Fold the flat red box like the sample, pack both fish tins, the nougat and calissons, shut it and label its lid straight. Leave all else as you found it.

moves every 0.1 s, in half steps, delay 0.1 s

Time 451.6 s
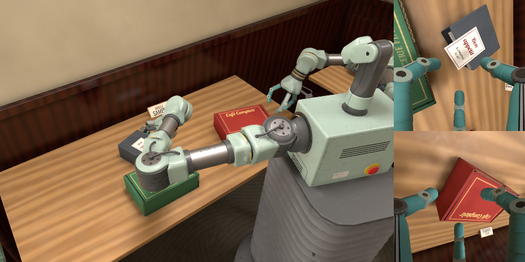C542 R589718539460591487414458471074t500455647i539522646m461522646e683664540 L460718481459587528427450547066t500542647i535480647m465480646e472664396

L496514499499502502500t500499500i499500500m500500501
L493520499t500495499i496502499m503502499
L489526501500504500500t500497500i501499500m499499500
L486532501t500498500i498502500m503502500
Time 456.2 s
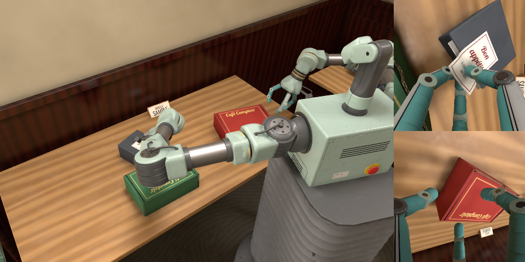C542 R589718539460591487414458471074t500455647i539522646m461522646e683664540 L453732484459587528429450549004t500518646i506498646m495499646e471664399

hold
L504494498t500493497i490503495m510504495
L505490497t500492497i489504494m511504494
L507482495t500491496m512504493
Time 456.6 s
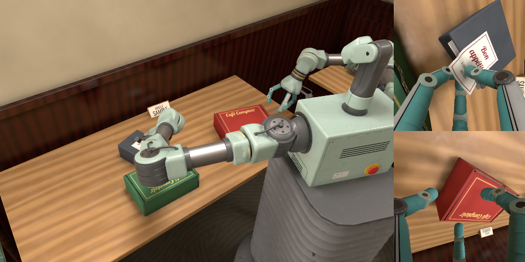C542 R589718539460591487414458471074t500455647i539522646m461522646e683664540 L453732484459587528429450549003t500517646i506499646m495500646e471664399

L509474492t500496498i492501496m507501496
L512468492t500497499i493500497
L511464493i492501497
L512454492t500497499i491502496m509502496
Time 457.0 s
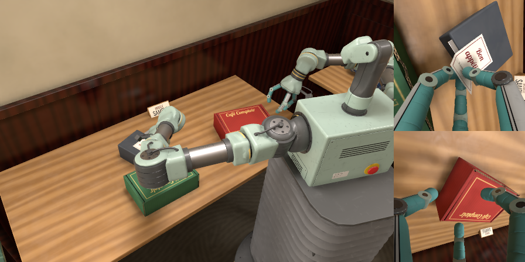C542 R589718539460591487414458471074t500455647i539522646m461522646e683664540 L454729483459587528429450549001t500514645i506500646m495500646e471664397

L515440489t500496498i490503495m510503495
L520420485t500495498i489503494m511504494
L525404482t500494498i487504493m513504493
L528400482t500494497i486505492m514505492e502502491
